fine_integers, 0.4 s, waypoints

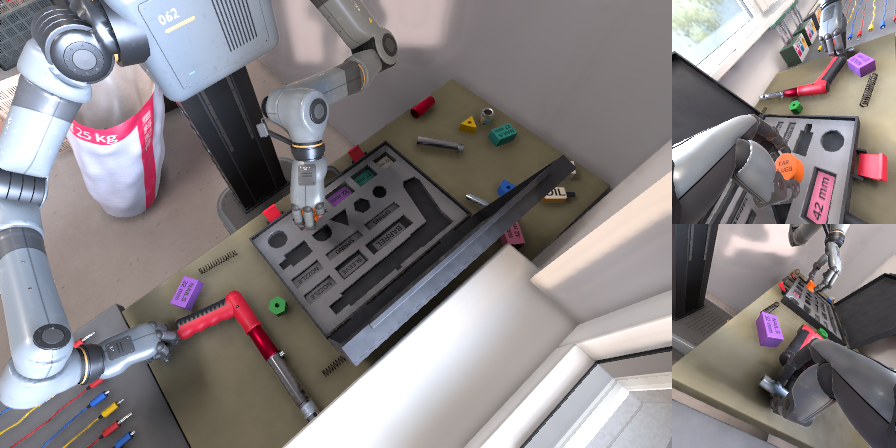R 443 -455 16, 0 0 -100, 11 99 0, 14, tips 17 30 123, 25 61 125, 6 60 124, -13 42 57. L 434 -49 89, 0 0 -100, -77 64 1, 34, tips 17 -21 123, 26 -71 124, 6 -71 124, -14 -42 57. Base. Camera 793 -200 758, -39 24 -89, 63 77 -7
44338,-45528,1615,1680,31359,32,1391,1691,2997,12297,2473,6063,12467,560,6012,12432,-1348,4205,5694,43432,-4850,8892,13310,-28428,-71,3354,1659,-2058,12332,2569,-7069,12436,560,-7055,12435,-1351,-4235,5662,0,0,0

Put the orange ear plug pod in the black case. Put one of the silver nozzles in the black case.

44338,-45575,1433,1685,31358,22,10,1866,4278,11930,2375,5382,12266,560,5461,12221,-1324,4125,5737,40596,-12478,7874,11064,-29330,-13,1896,1847,-3556,12031,2473,-6311,12259,560,-6413,12243,-1327,-4156,5707,5,0,3
